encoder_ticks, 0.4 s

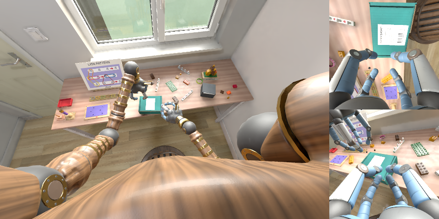R joints -22 -37 4 125 13 -24 140, 488 -103 904, 83 36 -44, -17 -58 -80, 22, tips 0 -21 179, 20 0 179, 0 21 179, -21 0 179. L joints 12 23 -39 98 15 -115 66, 628 66 923, 0 1 -100, -83 -56 -1, 60, tips 0 40 179, 40 0 179, 0 -40 179, -39 0 179. Torso joints 488. Base. Camera 94 -14 1710, 42 -9 -90, -22 -98 0
1798,1628,2096,3469,2196,1773,3645,22,0,-21,179,20,0,179,0,21,179,-21,0,179,2188,2311,1599,3162,2220,737,2793,60,0,40,179,40,0,179,0,-40,179,-39,0,179,488,0,0,2048

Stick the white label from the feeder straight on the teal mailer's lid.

1798,1627,2095,3469,2196,1774,3645,21,0,-20,179,21,0,178,0,21,179,-21,-1,179,2200,2316,1587,3160,2234,739,2797,60,0,40,179,40,0,179,0,-40,179,-40,0,179,488,0,0,2048
